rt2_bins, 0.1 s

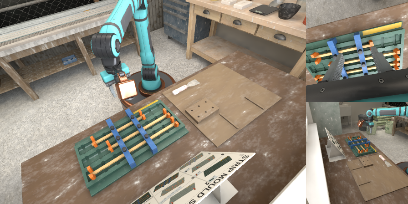R 356 -544 205, 0 0 -100, 36 93 0, 60. Base. Camera 822 -851 695, -45 50 -74, 80 59 -9

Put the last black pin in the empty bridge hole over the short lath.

1 128 128 128 128 128 128 116 128 128 128
